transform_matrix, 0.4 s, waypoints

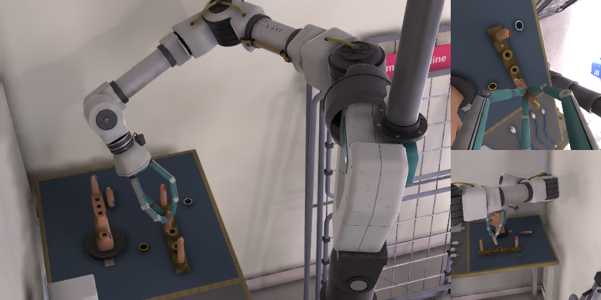R 419 -209 108, -45 18 -88, -73 50 47, 8, tips 0 -7 198, 11 5 199, -11 5 199. Base. Camera 202 904 1357, 5 -73 -68, -100 -7 0
matrix: -0.524 -0.725 -0.447 0.419 -0.847 0.499 0.184 -0.209 0.090 0.475 -0.876 0.108; gripper: 0.008; thumb: 0.000 -0.007 0.198; index: 0.011 0.005 0.199; middle: -0.011 0.005 0.199
base: 0.000 0.000 0.000

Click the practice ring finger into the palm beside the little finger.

matrix: -0.473 -0.652 -0.593 0.418 -0.881 0.351 0.316 -0.238 0.002 0.672 -0.741 0.091; gripper: 0.000; thumb: 0.000 -0.005 0.197; index: -0.006 0.000 0.193; middle: 0.005 0.000 0.193
